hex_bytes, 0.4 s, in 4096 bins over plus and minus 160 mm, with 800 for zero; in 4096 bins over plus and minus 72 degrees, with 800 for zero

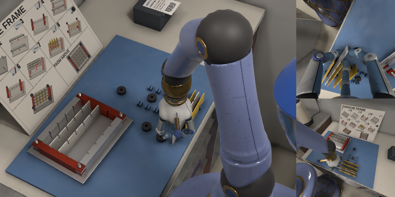R 57 1052 734, 1 100 -1, -88 1 47, 22, tips 0 -19 146, 16 10 147, -16 9 147. Base. Camera 1912, -1 78 63, 100 2 0

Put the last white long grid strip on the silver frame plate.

800800826800800800EE380084D8017B17CC7FB8467D77FB800800800
